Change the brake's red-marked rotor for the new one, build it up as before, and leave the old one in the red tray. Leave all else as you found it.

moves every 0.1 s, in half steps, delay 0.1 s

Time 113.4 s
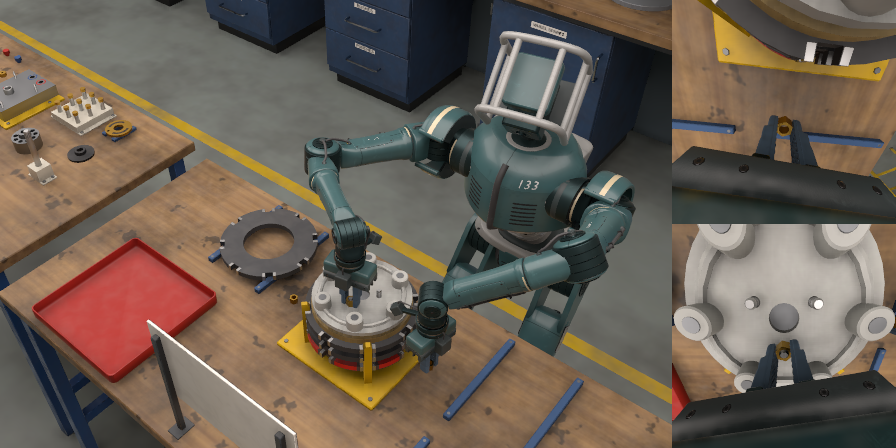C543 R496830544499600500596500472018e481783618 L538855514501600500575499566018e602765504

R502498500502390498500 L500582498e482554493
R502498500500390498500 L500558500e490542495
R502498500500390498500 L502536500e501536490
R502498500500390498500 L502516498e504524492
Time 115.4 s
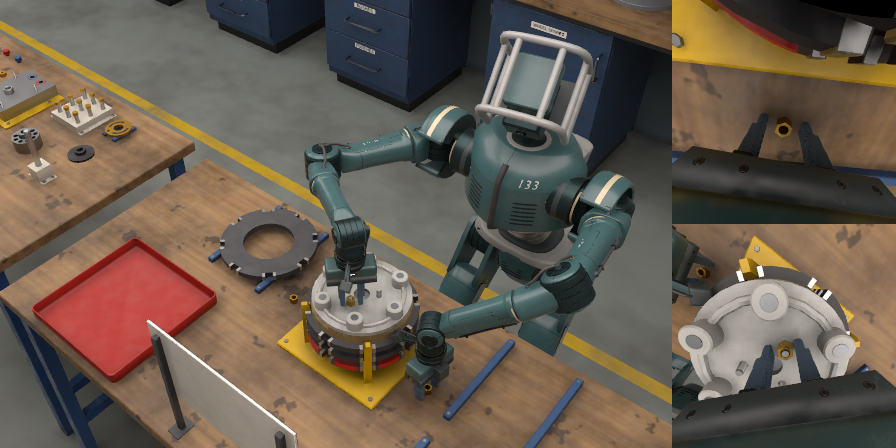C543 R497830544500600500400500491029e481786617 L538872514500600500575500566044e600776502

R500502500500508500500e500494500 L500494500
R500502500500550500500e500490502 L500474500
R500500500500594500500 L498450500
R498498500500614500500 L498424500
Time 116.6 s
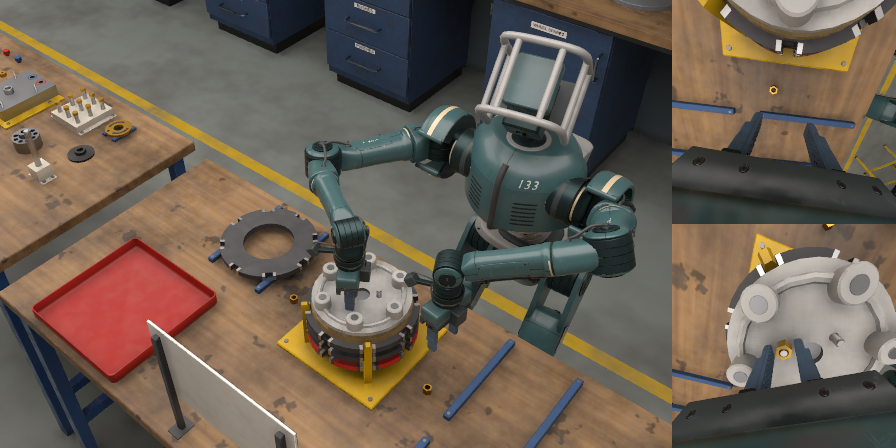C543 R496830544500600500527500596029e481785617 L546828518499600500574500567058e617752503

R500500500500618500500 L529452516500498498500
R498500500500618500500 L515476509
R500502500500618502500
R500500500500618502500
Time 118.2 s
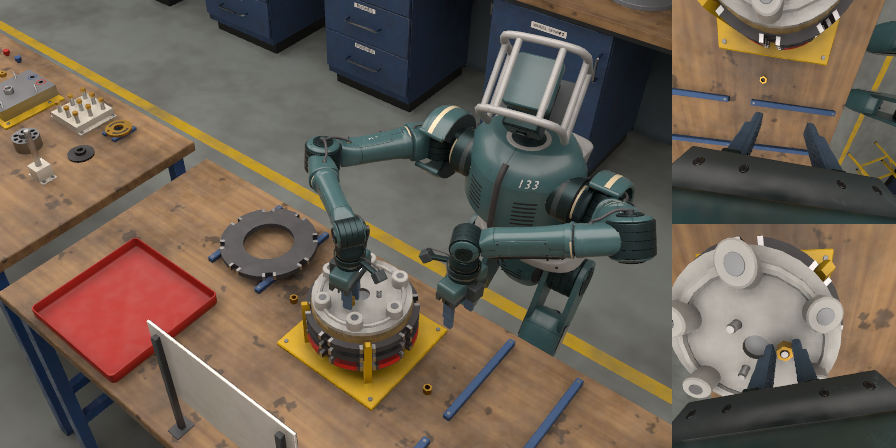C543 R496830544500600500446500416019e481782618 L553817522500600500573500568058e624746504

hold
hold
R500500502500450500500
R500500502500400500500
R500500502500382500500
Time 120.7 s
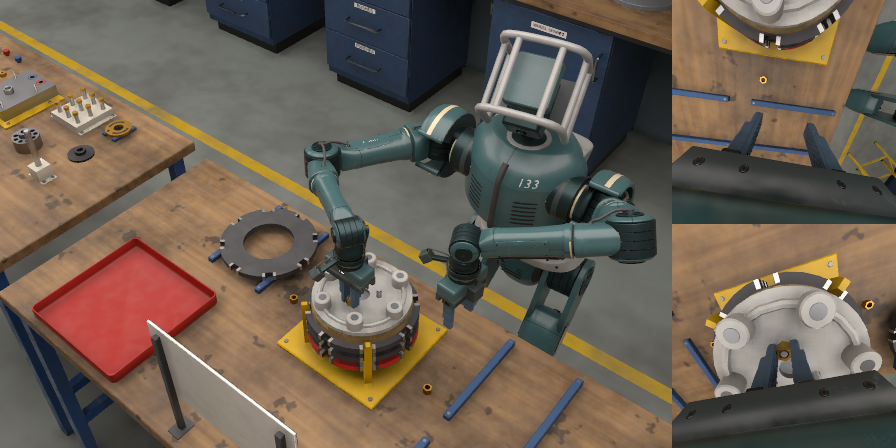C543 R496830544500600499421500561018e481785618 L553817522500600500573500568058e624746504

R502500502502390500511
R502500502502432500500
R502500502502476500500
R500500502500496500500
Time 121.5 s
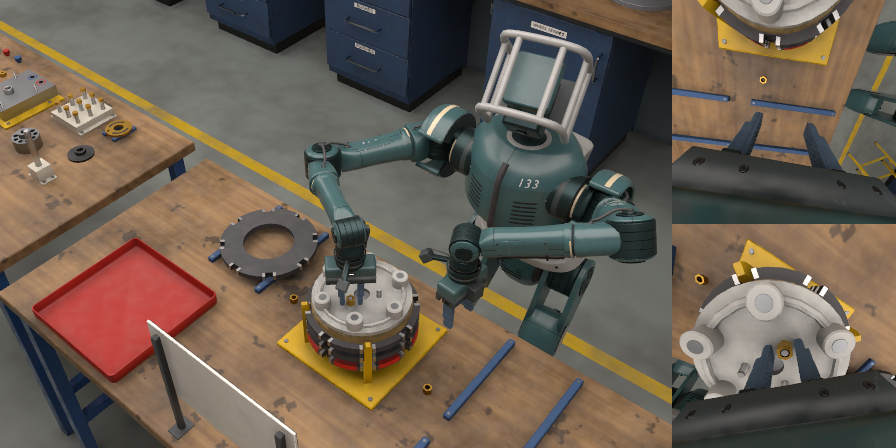C543 R496829544500600500401500517029e481786617 L553817522500600500573500568058e624746504

R500500500500618500500e500492502
R500500500500618500500
R498498500500618500500
R500498500500618500500
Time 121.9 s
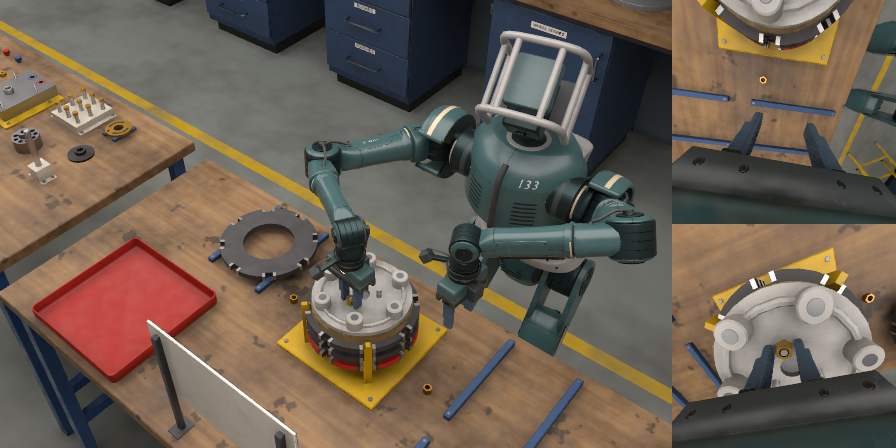C543 R496829544500600500451500587029e481785618 L553817522500600500573500568058e624746504

R500500500500618500500
R500500500500618500500
R500500500500618500500
R500500500500618500500
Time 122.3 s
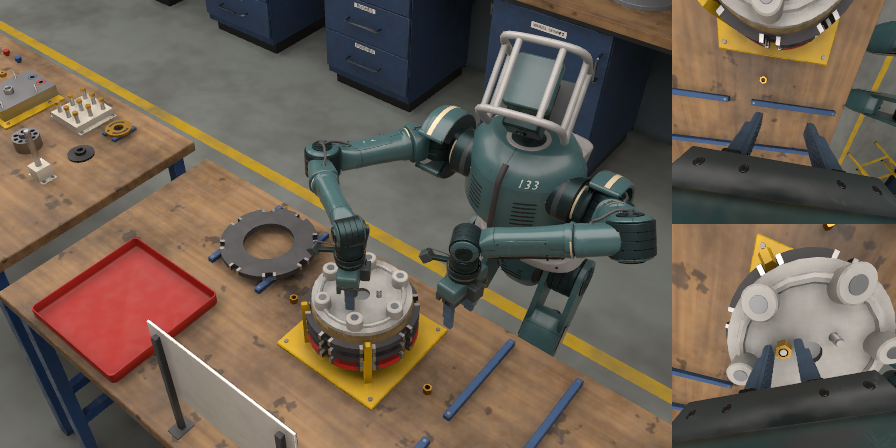C543 R496829544500600500537500593029e481785618 L553817522500600500573500568058e624746504

R500500500500618500500e500490502
R500500500502618500500
R500500500502618500500
R500500500500618502500
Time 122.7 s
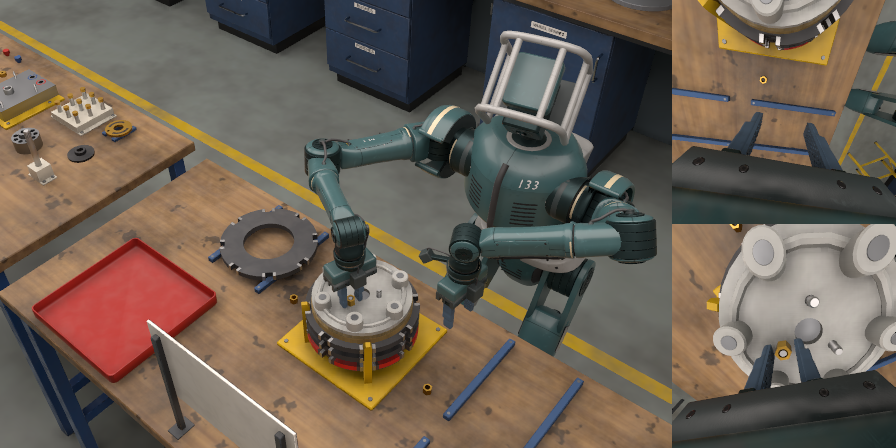C543 R496829544501600500596499529029e481783618 L553817522500600500573500568058e624746504

R500500500500618502500
R500500500500618502500
R500500500500618500500
R500500500500618500500
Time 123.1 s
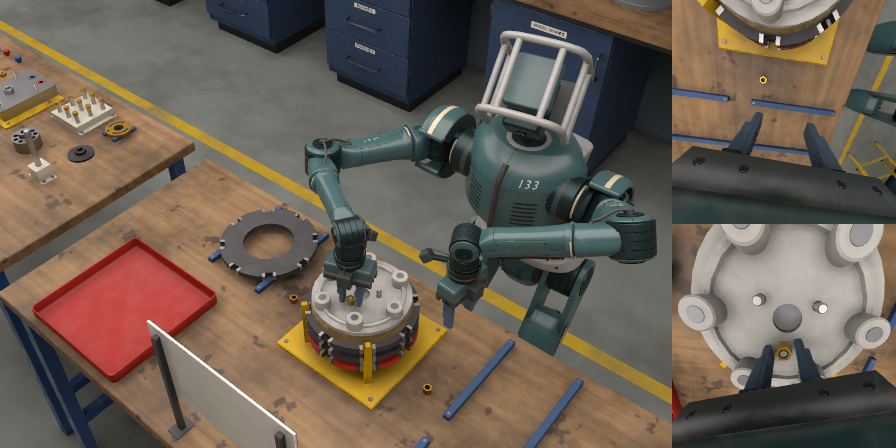C543 R496829544500600500582500443029e481783618 L553817522500600500573500568058e624746504

R500500500500618500500e500492502
R500500500500618500500
R500500500500618500500
R500500500500618500500
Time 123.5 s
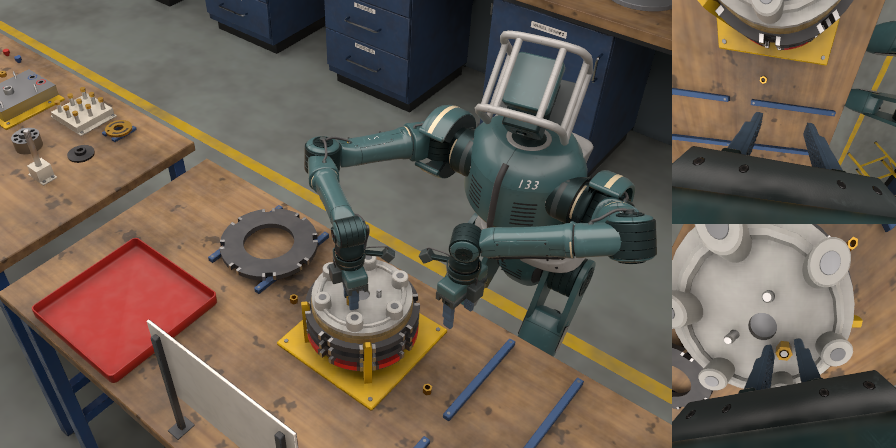C543 R496829544500600500507500400029e481782618 L553817522500600500573500568058e624746504

R500500500500610500471
R500500500502570500500
hold
hold
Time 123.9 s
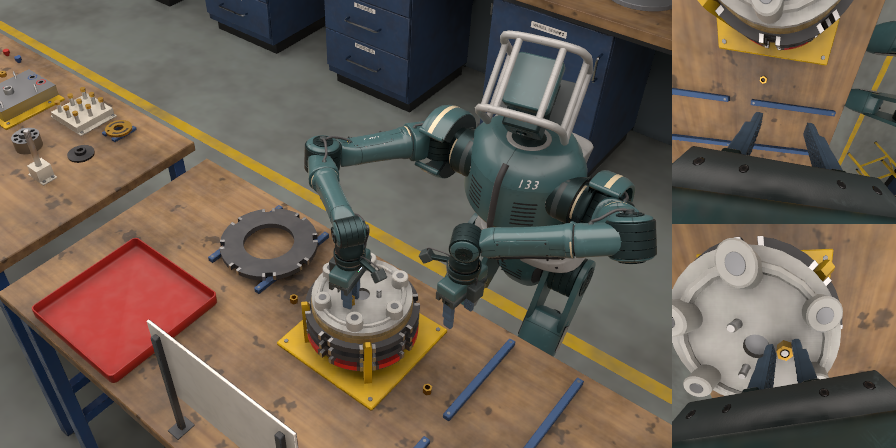C543 R496829544500600500446500416019e481781618 L553817522500600500573500568058e624746504

hold
R500500502500500500500
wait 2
R500500502500450500500
R500500502500400500500
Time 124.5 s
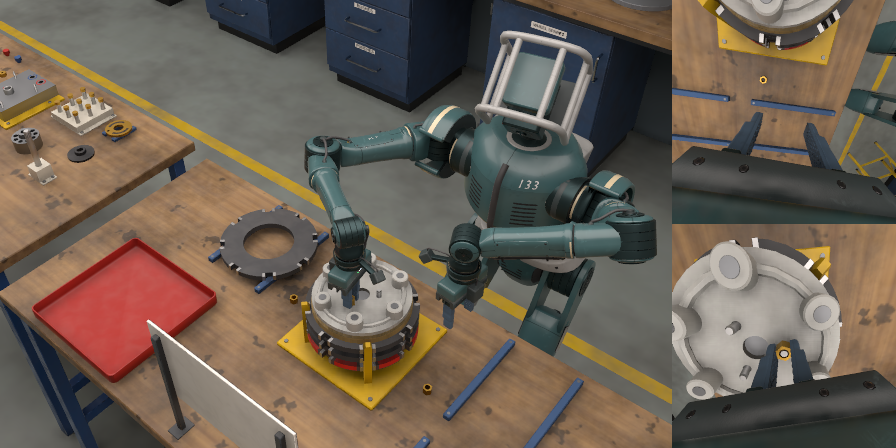C543 R496829544500600500450500414018e481782618 L553817522500600500573500568058e624746504

R500500502500382500500e500498500
R500500500500380500500
R500500500500382500500
R500500500500382500500
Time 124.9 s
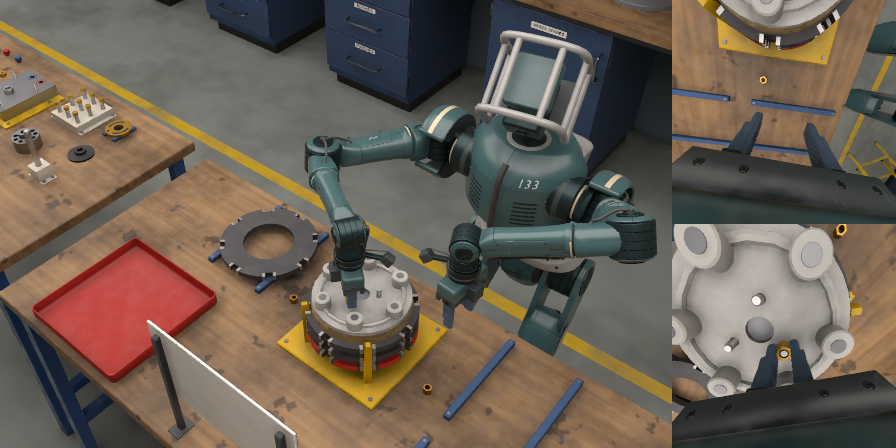C543 R496829544500600500524500403018e481782618 L553817522500600500573500568058e624746504

R500500500500382500500
R500500500500382498500
R502500500500382498500
R502500500500382498500
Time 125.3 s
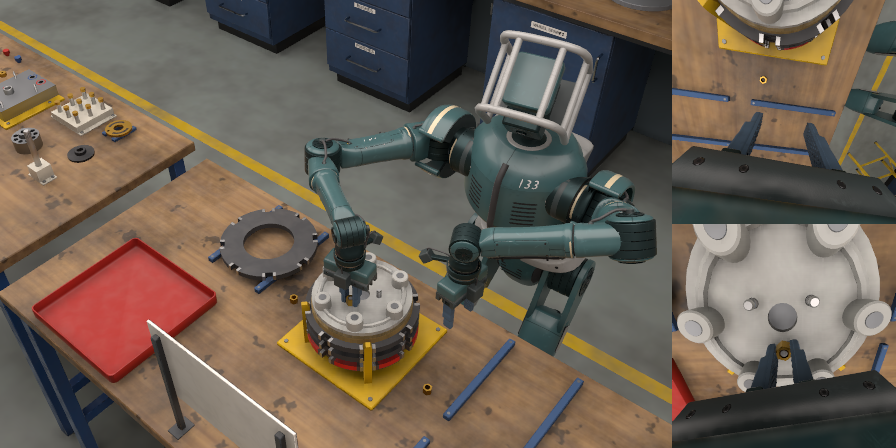C543 R496829544500600500595500468018e481783618 L553817522500600500573500568058e624746504

R502500500500382498500
R502500500500382498500
R502500500500382498500
R502500500500382498500
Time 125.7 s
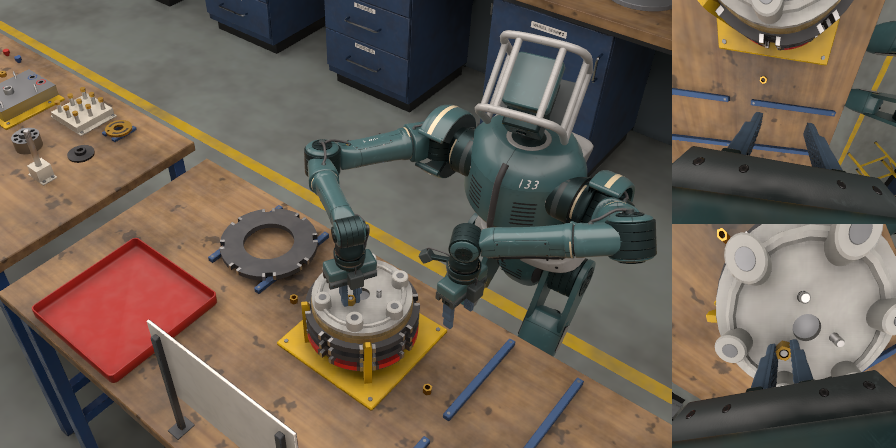C543 R496829544500600500584501554018e481784618 L553817522500600500573500568058e624746504

R502500500502382498500e502496496
R502500500502382498500
R502500500502380498500
R502500500502380500500
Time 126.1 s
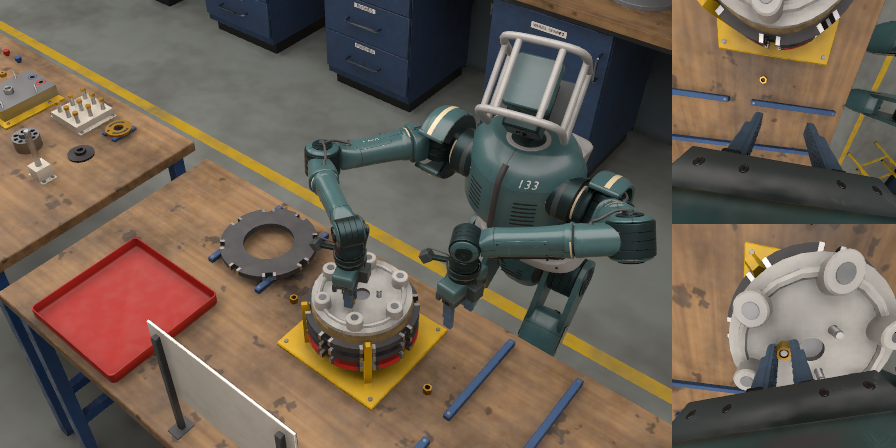C543 R496829544500600500510500599018e481784618 L553817522500600500573500568058e624746504

R502500502502382500500
R502500502502382498500
R502500502502382500500
R502500502500382500500
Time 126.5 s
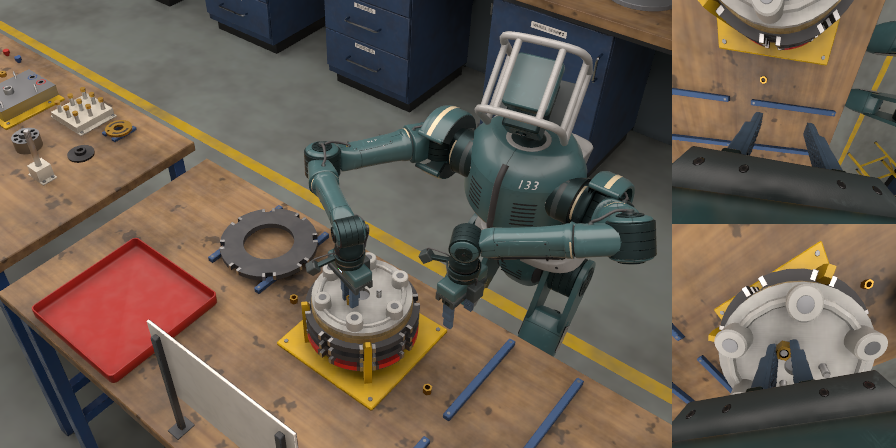C543 R496829544500600500429500570018e481785618 L553817522500600500573500568058e624746504

R502500502502382500500
R502500502502390500511
R502500502502430500500
hold
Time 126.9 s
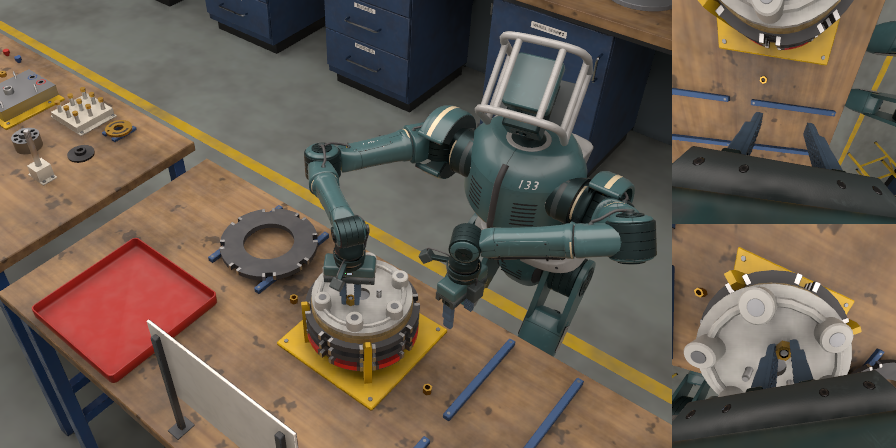C543 R496829544500600500400500502018e481786617 L553817522500600500573500568058e624746504

hold
hold
R500500500500500500500
R500500500500508500500
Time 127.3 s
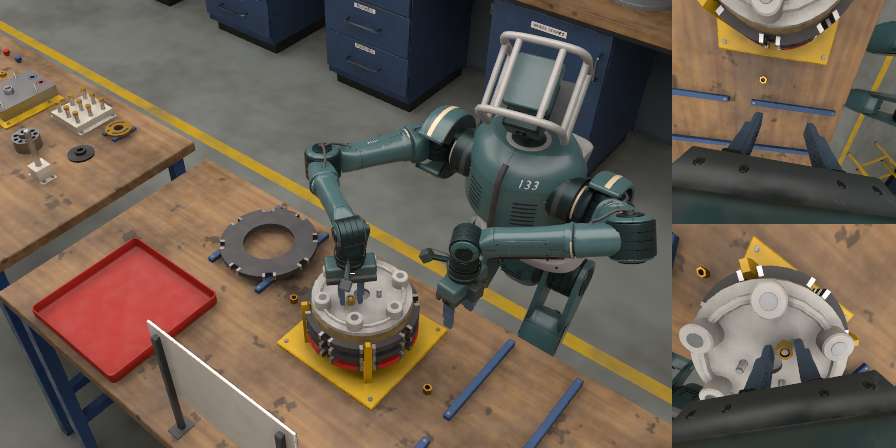C543 R496829544500600500400500491029e481786617 L553817522500600500573500568058e624746504

R500500500500550500500e500494500
R500500500500594500500
R498500500500614500500
R498500500500618500500
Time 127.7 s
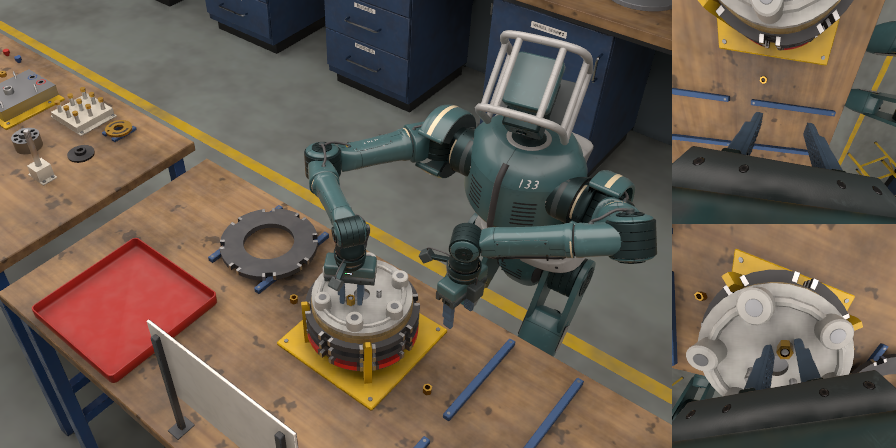C543 R497829544500600500407500537029e481785617 L553817522500600500573500568058e624746504

R500500500500620500500
R500500500500618500500e500492502
R500500500500618500500
R500498500500618502500
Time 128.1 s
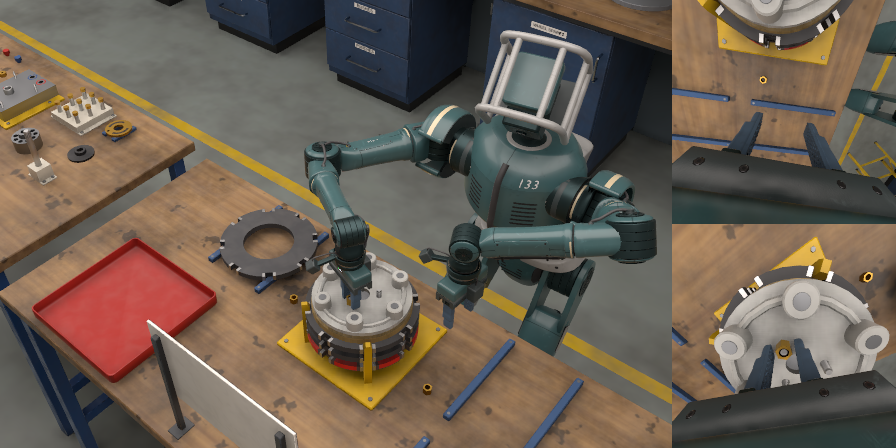C543 R496829544500600500471500596029e481784618 L553817522500600500573500568058e624746504

R500500500500618500500
R500500500500618500500
R500500500500618500500
R500500500500618500500
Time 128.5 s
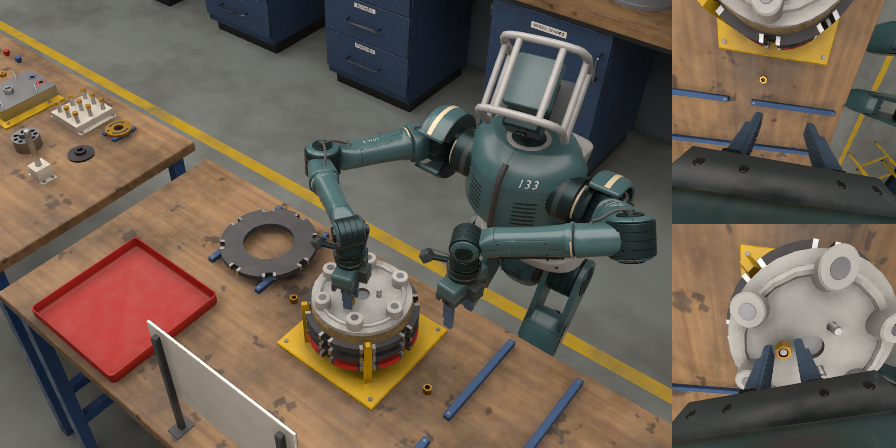C543 R496829544500600500557500582029e481784618 L553817522500600500573500568058e624746504

R500500500500618500500
R500500500500618500500e500492502
R500500500500618502500
R500500500500618502500
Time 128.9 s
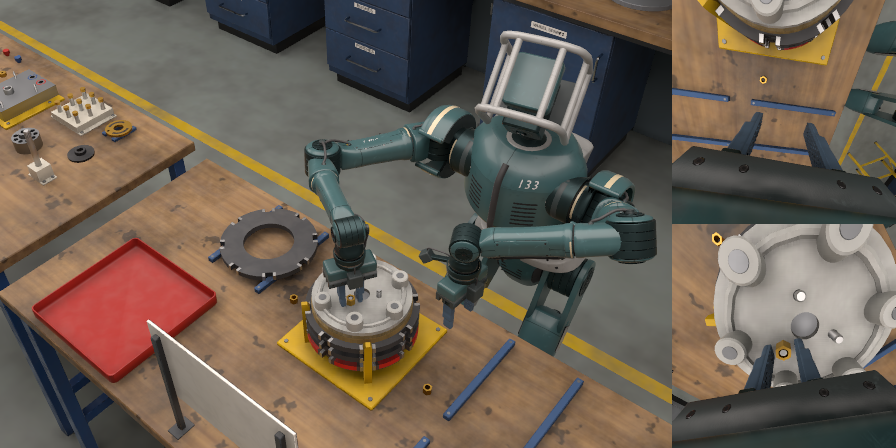C543 R496829544500600500600500507029e481783618 L553817522500600500573500568058e624746504

R500500500500618500500
R500500500500618500500
R500500500500618500500
R500500500500618500500e500492502
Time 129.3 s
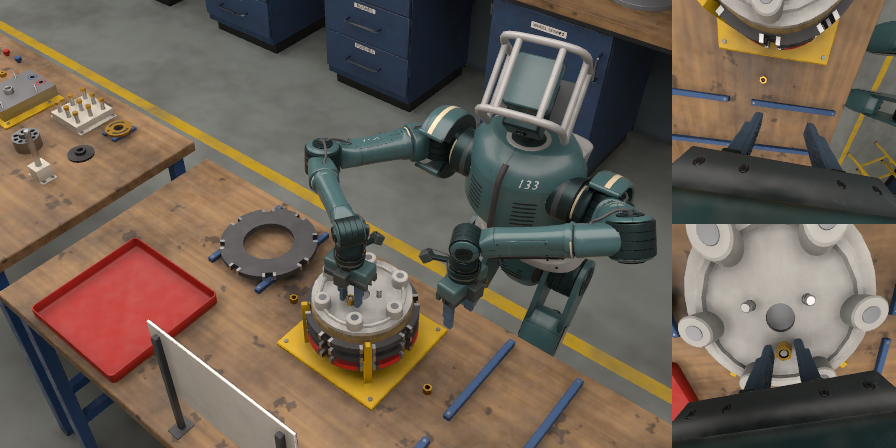C543 R496829544500600500575500434029e481783618 L553817522500600500573500568058e624746504

R500500500500618500500
R500500500500618500500
R500500500500618500500
R500500500500610500471
